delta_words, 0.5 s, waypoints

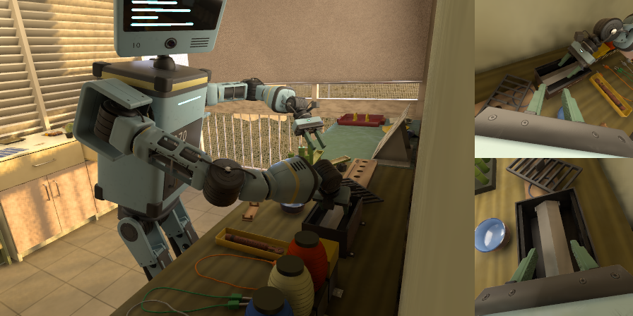R 294 515 938, 29 81 51, 86 0 -50, 65. L 285 350 1134, 26 64 -72, -94 1 -33, 32. Base. Camera 609, -2 32 95, 100 6 0

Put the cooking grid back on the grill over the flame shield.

R left 38 up 90 near 19 tipaway 2 cw 6 tipright 1 L right 42 down 20 away 12 ccw 21 B500500500
